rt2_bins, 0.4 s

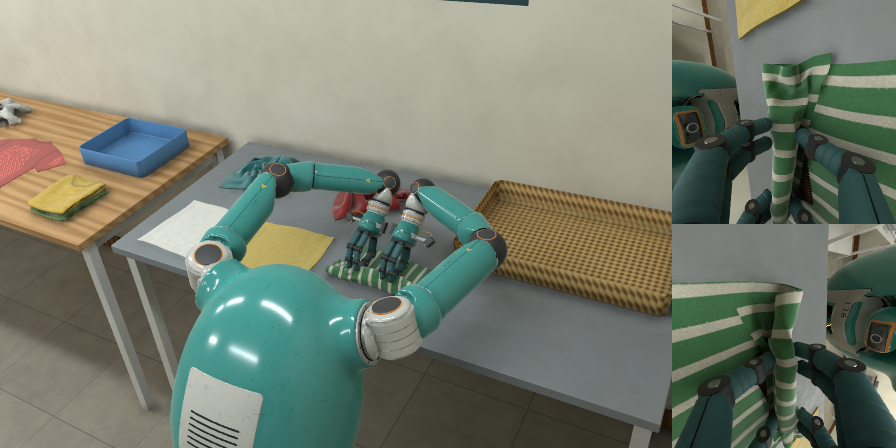R 432 -56 37, -69 10 -72, -72 7 69, 18, tips 0 -18 146, 12 15 146, -12 19 147. L 441 47 35, -68 8 -73, 72 -9 -69, 25, tips 0 22 146, 12 -21 146, -12 -20 146. Base. Camera -777 -715 1153, 69 46 -56, 50 -86 -10

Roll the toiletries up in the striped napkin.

0 137 127 127 128 130 128 249 128 128 128 128 128 128 128 128 128 134 126 128 129 131 128 203 128 128 128 128 128 128 128 128 128 128 128 128
